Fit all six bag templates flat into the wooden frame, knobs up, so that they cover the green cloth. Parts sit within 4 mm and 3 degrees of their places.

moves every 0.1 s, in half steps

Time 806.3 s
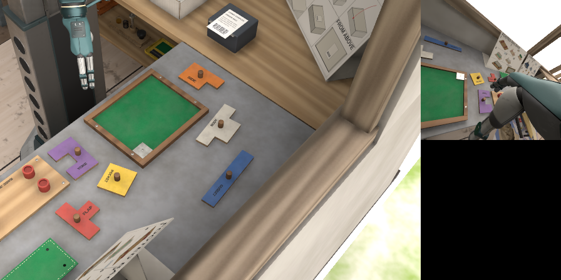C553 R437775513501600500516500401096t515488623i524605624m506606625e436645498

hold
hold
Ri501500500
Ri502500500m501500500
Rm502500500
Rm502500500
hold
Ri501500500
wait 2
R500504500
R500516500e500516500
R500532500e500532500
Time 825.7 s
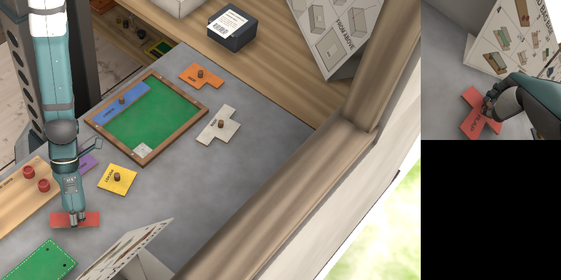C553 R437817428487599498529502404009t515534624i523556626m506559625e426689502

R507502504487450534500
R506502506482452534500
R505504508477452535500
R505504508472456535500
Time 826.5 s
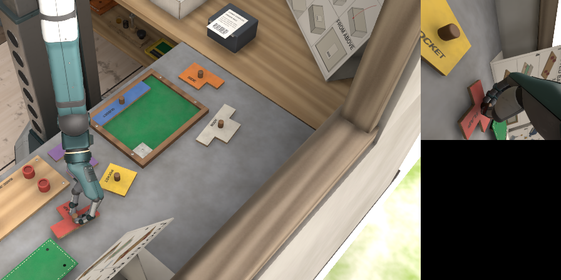C553 R437818429459580456576503435009t515533624i523555625m506559625e429692502

Rt500501500i500500501m500499500
Rt500499500i500502501m500501500
R500500500t500497500i500504501m500503500
Rt500495500i500506500m500505500
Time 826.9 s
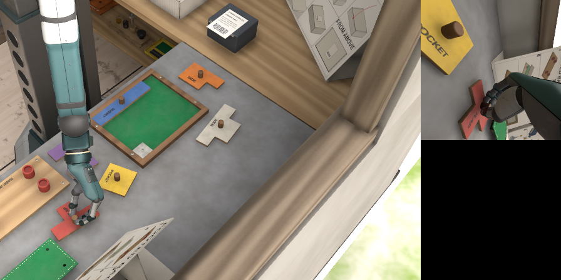C553 R437819429459579455576503435012t515532625i523556626m506561626e429693502

Rt500493500i501513500m500508500
Rt500496500i500514500m500505500
Ri500512500
Ri500508500
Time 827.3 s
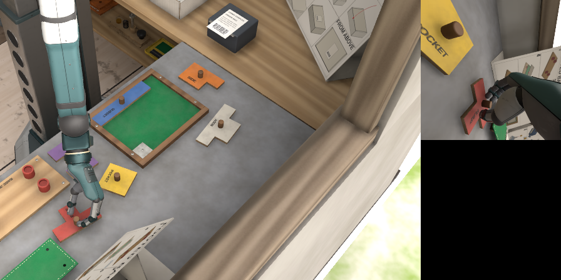C553 R437819429459579455576503435026t515526625i523568625m506568626e429693502

Ri500504499
Ri501501500
Ri501499500
R500498500501502498500i500496501
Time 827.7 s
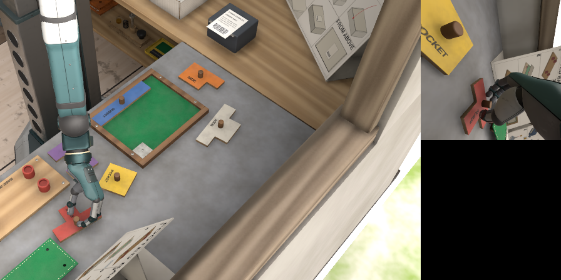C553 R437819429459579455576502434029t515526625i524572625m506568626e429693502

R498496499510510492500i500495500
R499494495518520481500i500495500
R498492492526536471500
R496492491530548462500i500499500
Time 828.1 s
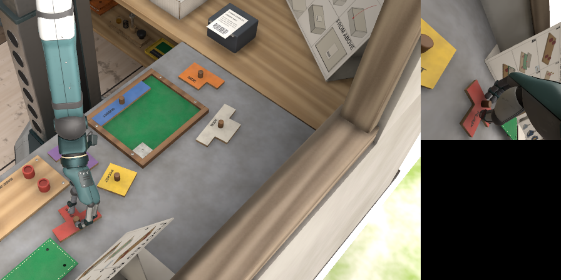C553 R437818428467591477561502421026t515526625i524567625m506568626e428690502

R495494492527556458500
R494496494522558459500
R493498496516560458500
R493498496509562457500
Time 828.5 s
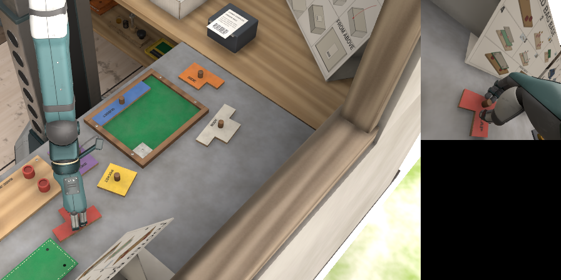C553 R437818428493600501520502402026t515526625i524567625m506568626e426690502

R492500498504562458500
R492500502501558459500
R493500503497548466500
R495500501495534476500
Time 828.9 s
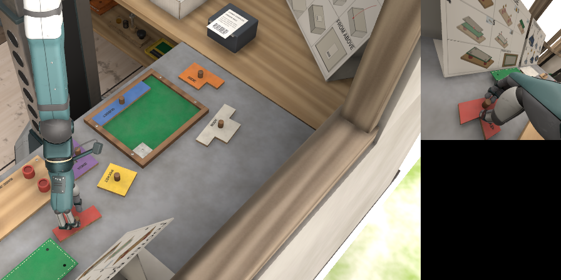C553 R437818428521598498481502402026t515526625i524567625m506568626e423690502

R497502501498518487500
R498500499499506495500
hold
hold
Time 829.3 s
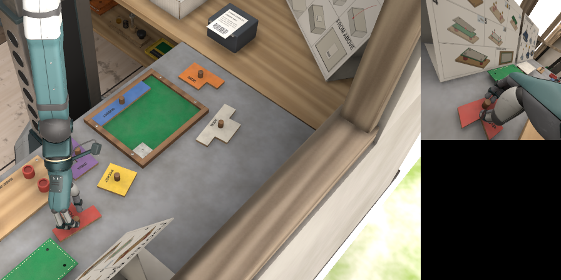C553 R436818428525597496476502403026t515526625i524567625m506568626e423690502

R499500497502498501500
R500502496501498503500
R500502493501498503500
R500500493501498503500t500505500i500496500m500494499
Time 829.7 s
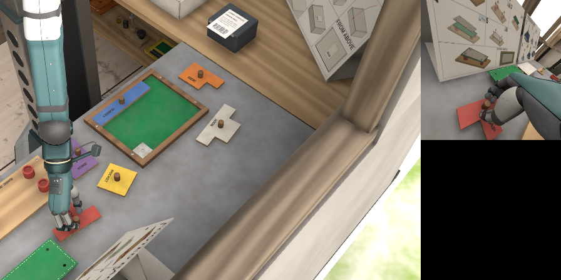C553 R436818427524597497477503403026t515526625i524567625m506567626e423691502

R500502496
Rt500505500i500496500m500494500
Rt500505500i500495500m500495500
R500502500t500505500m500495500
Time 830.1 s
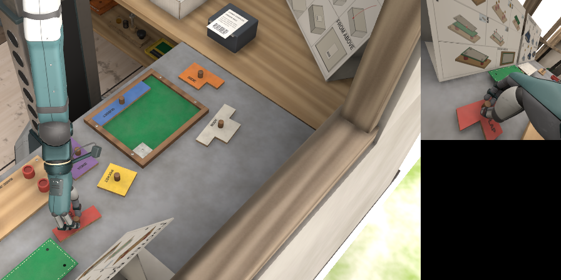C553 R436818426523597498478503403012t515533625i524561625m506560625e423691502

Rt500505500i500495500m500495500
R500500500500500500500t500501500i500495500m501500500
Rt500504498i500499499m500499499
Rt500506498i499499499m500498499
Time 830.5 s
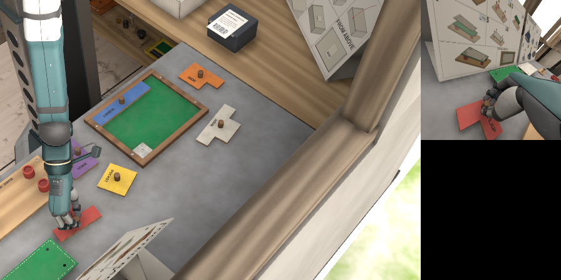C553 R436818426523597498478503403010t515533625i524559626m507558625e423692502

R500496500501498503500i499500499
R502492501501492505500t501504499
R503492499502480515500m500498499
R505494499502464524500i500498500
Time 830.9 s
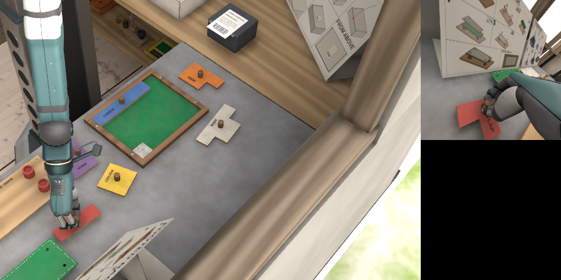C553 R436817426515599501489503401009t515535624i524560625m506558625e423690502

R507498500502454532500
R507498500500450535500
R507498500496448535500
R506500501491448534500
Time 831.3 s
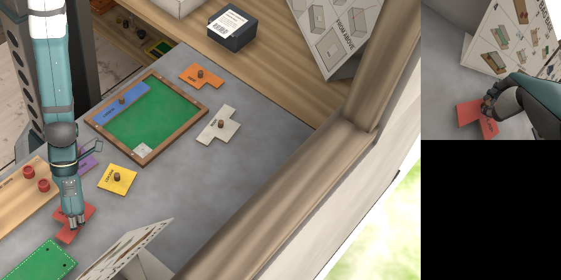C553 R437817426489599499527503404009t516535624i524560626m506558625e425690502

R507502504489450533500
R506500506487450534500
R506500506480452534500
R505504508478454533500
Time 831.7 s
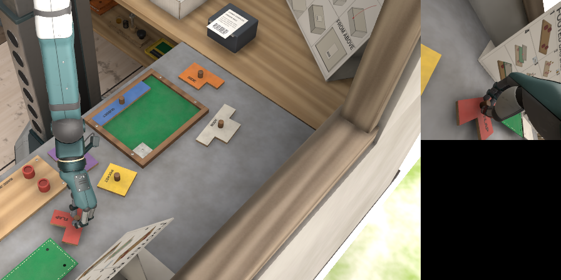C553 R437817427467592478560502420009t516535624i524560626m506558625e428690502

R503506507477462531500
R501508505478470524500
R500510504487484513500
R501510503495494504500
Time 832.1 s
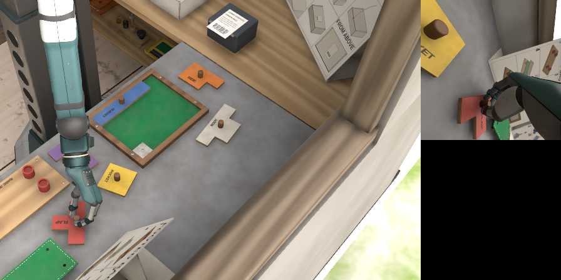C553 R437818427460583461573503431009t516535624i524560626m506558625e429692502

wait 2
R500502500
hold
Rt500505499i499497499
hold
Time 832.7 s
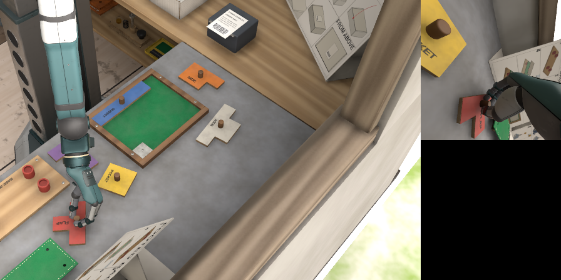C553 R437819427460582460573503432010t515534624i524560626m506558625e429693502

hold
R498496499504502498500
R498492496506506494500
R494488494509512489500
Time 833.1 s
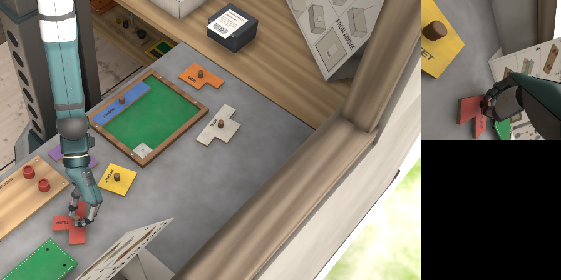C553 R437818427460584463571503430010t515534625i524560626m506558625e429692502

R495486492513518487500
R499498497508512491500
R503512502502504497500
R502514504
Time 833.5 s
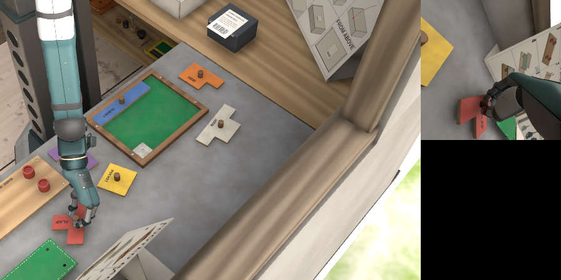C553 R437818427464589471566503425010t515534625i524560626m506558625e428691502

hold
R500500500
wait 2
Rt500502500i500499500m500499500
Rt501500500i500500501m500499500
Rt500498500i500502500m500502500
Rt500496500i500504500m500505500
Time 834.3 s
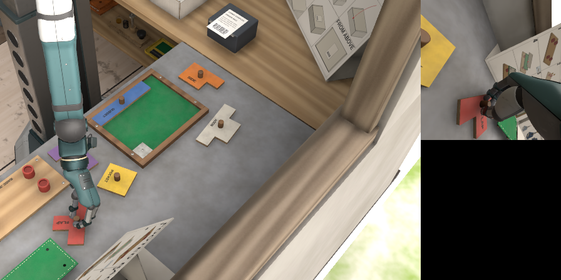C553 R437819427464589471566503425011t515533625i524561626m506558625e428692502

Rt500492500i500508499m500510500
Rt500494500i500509499m500508500
hold
Ri500501500m500501500
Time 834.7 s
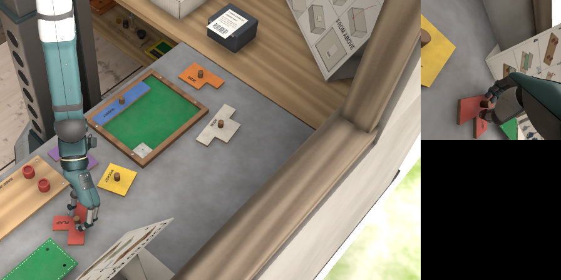C553 R437819427464589471566503425027t515526625i524570625m506567625e428692502

Ri500498501
hold
R502498501i500498500
R502496504497502498500
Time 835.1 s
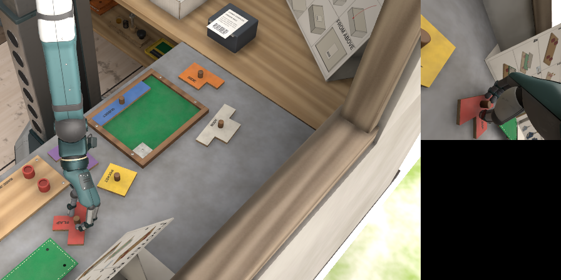C553 R437819427464589471566503425027t515526625i524568626m506567625e428692502

R502496504t500507500i500493500m500495500
R502500501i500494500
Ri500494500m500495500
Rt500504500i500496500m500495500
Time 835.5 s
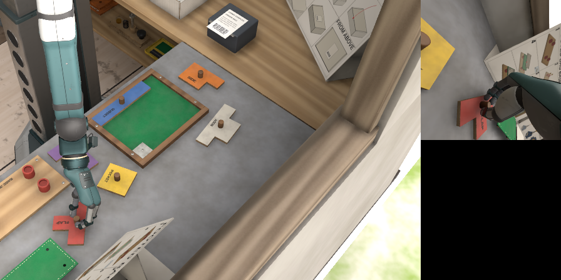C553 R438818427464589470565501424015t515532625i524561626m506563625e428691502

Rt501504498i500497499m500498499
Rt501509497i499495498m500497498
Rt501511497i499495498m500496498
Rt501509498
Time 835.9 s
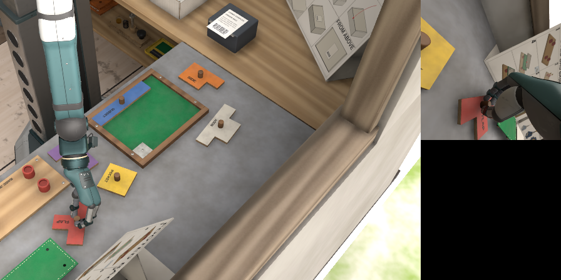C553 R438818427464589470565501424009t515535624i524559625m507560624e428691502

Ri499495499
R500502500
hold
hold
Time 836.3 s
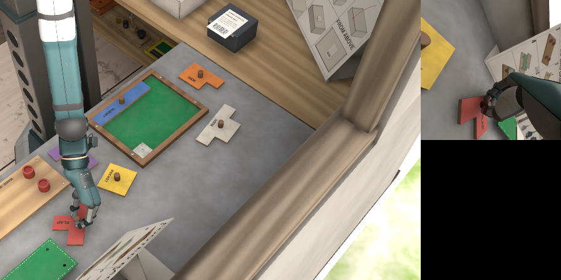C553 R438818427464589470565501424009t515535624i524559625m507560625e428692502

R501492503
R501474503
R506456513500500500500
R515442534500498500500
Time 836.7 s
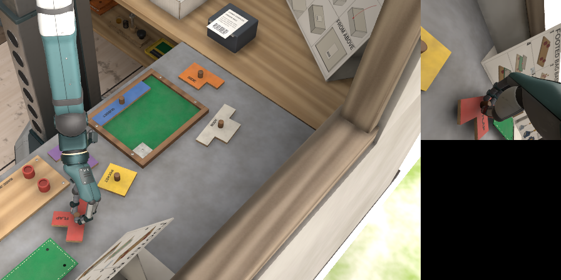C553 R438813428465589470565501424009t515535624i524559626m507560625e429686503

R524444561500494500500
R533458585500492500500
R541474599501490498500
R542486604501488498500
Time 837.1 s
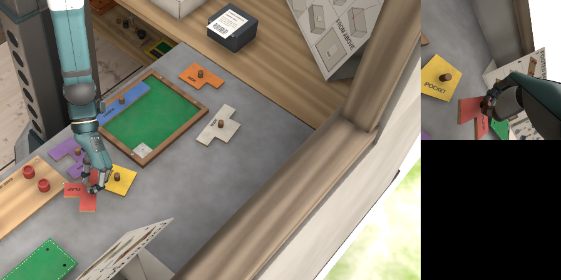C553 R445804446467589468570500428009t515535624i524559626m507560625e434671506

R543494607502486501500
R545496608503486499500
R545494608501484498500
R545496608500482500500
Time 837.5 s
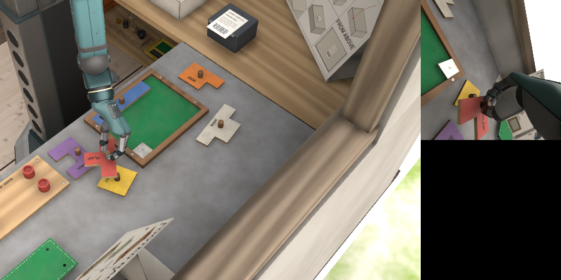C553 R453802466471589465576500435009t515535624i524559626m507560625e443665510

R545498608501482498500
R545500608503480499500
R545502608503478499500
R547506609501476498500
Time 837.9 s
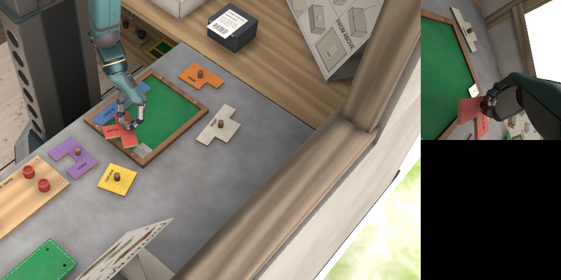C553 R464801493477589461586500449009t515535624i524559625m507560625e455665515

R547508609501474498500
R545508608501472498500
R545506608501470498500
R547506609503468499500t500508497
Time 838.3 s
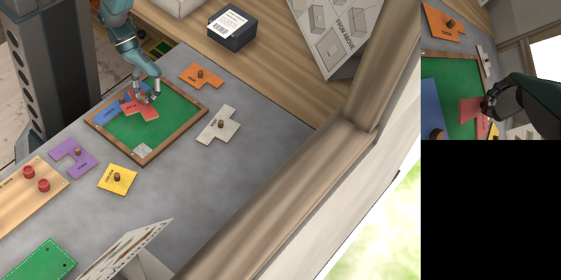C553 R474803516487590457595499468009t515535624i524559625m507560625e470670524

R543514607503466499500
R540522601501466498500
R532528579501474498500
R521532547501484498500
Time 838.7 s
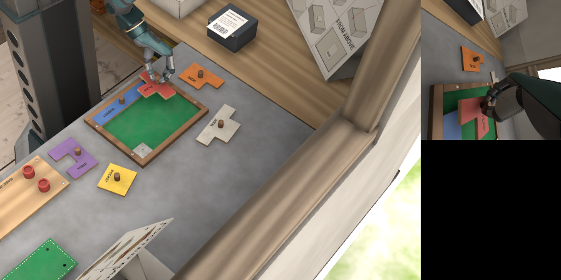C553 R481806535496590456599499489009t515535624i524559625m507560625e484678538

R512526523500492500500
R506514510
hold
R502500501500500500500
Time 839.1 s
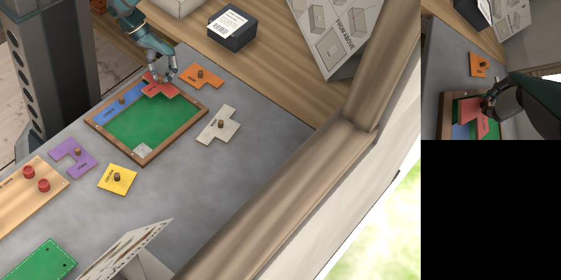C553 R483811540499590456600499495009t515535624i524559625m507560625e487682540

hold
hold
hold
R502508501499496502500
R503514502495492504500
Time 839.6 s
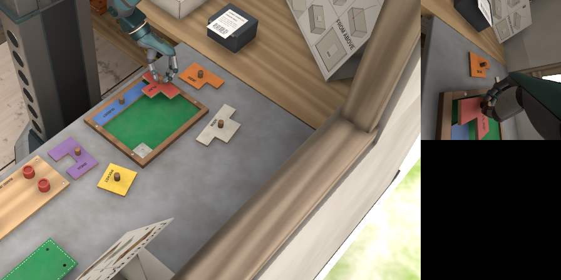C553 R483811540499590456600499496009t515535624i524559625m507560625e487682541

R503514502
R502510501
R502508501
R500508500
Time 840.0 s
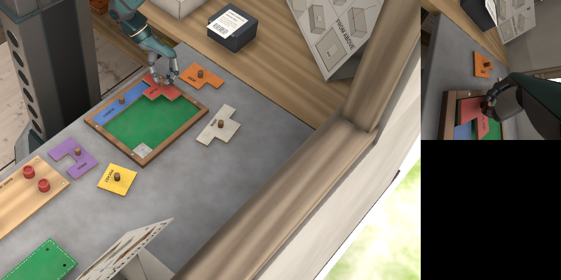C553 R484814540499589454600501498009t515535624i524559625m507560625e487685541

R498506499
R498504499
R501502503
R502500504500498500500
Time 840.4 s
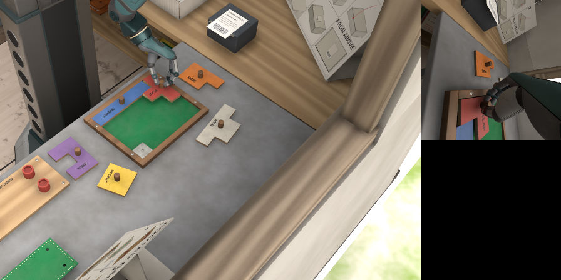C553 R484815540499589454600500498009t515535624i524559625m507560625e487686541

hold
R500502500
R498502499
R498502496500502500500
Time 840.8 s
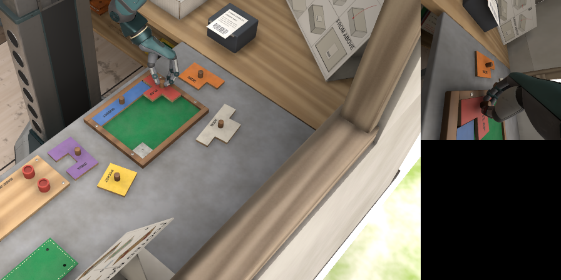C553 R484815540499589454600501499009t515535624i524559625m507560625e488686541

R498504496
R498506499
R497504501
R498502503
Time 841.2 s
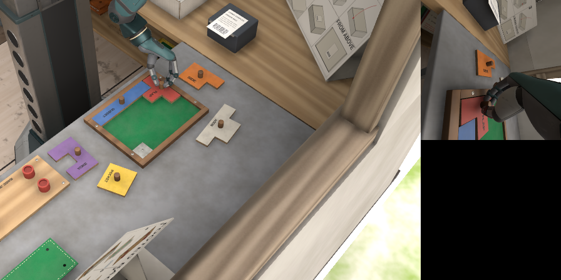C553 R484816540499589454600501498009t515535624i524559625m507560625e487687541

hold
hold
hold
R497500501
R498500503
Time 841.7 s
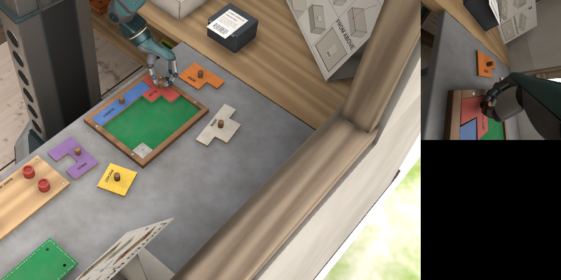C553 R483816541499589454600500498009t515535624i524559625m507560625e487688541

R498502503500498500500
R498502503t501506499i500496499m499497499
Rt500502500i500499500m500499500
R497500501500500500500t500499500i500501500m500501500
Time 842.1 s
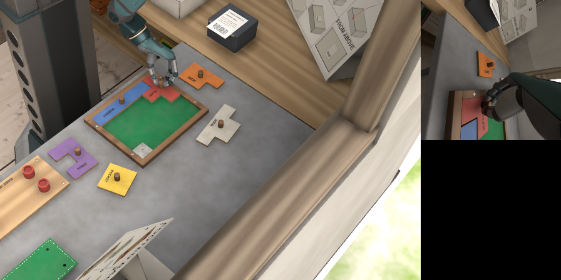C553 R483816541499589454600500499010t514535624i524559626m506561625e488688541

Rt501497500i500504500m501503500
Rt501495500i500506500m500505500
Rt501493500i500508500m500506500
Ri500505500
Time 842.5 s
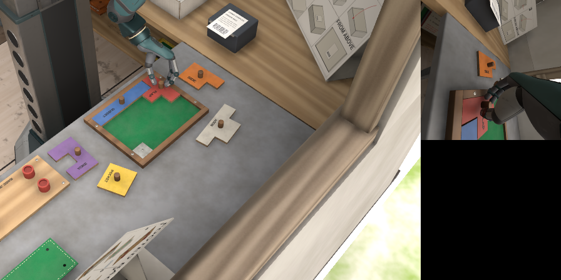C553 R483816541499589454600500499020t515530624i524565626m507566625e488688541

Rm500501500
Rt500498500
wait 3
R500496500
R503484502
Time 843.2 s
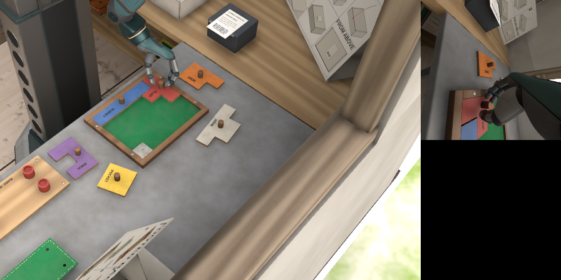C553 R483816541499589454600500499025t515526624i524567626m507567625e488688541

R509470505500496500500
R530454513500490500500
R552448522502484501500
R572458531502480501500
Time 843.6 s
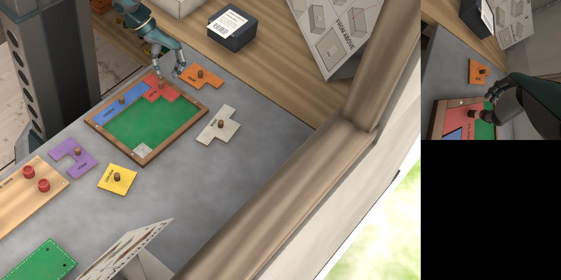C553 R490807544502589454600501506025t515526624i524567626m507567625e490676547

R584476539502478501500
R588498541502478501500
R581518539502480504500
R559528530502488501500
